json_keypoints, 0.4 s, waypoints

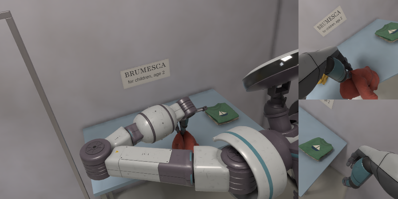R 590 -513 209, 1 -1 -100, 100 0 1, 46, tips 21 25 153, 30 91 155, 6 91 154. L 578 125 184, -1 1 -100, -100 9 1, 0, tips 21 -47 153, 32 -65 155, 6 -63 154. Base. Camera -309 608 1030, 80 -29 -53, -42 -90 -13
{"right": {"points": [588.8, -511.5, 328.5, 556.5, -512.5, 208.3, 622.7, -512.6, 208.7], "thumb": [21.4, 24.7, 153.3], "index": [29.9, 91.3, 154.5], "middle": [5.8, 91.4, 154.5]}, "left": {"points": [579.1, 124.0, 304.4, 568.4, 125.6, 184.5, 588.3, 123.7, 184.4], "thumb": [20.7, -47.4, 153.3], "index": [31.8, -64.5, 155.2], "middle": [5.9, -63.3, 153.6]}, "base": [0.0, 0.0, 0.000]}

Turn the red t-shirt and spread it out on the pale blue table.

{"right": {"points": [589.1, -511.5, 328.3, 556.5, -512.6, 208.1, 623.2, -512.7, 208.5], "thumb": [21.3, 24.8, 153.3], "middle": [5.8, 91.3, 154.4]}, "left": {"points": [706.2, 112.7, 204.5, 695.3, 114.4, 84.6, 715.2, 112.5, 84.4], "thumb": [25.2, -80.9, 138.7], "index": [28.1, -41.1, 144.2], "middle": [6.5, -55.1, 148.6]}, "base": [0.1, 0.0, 0.000]}
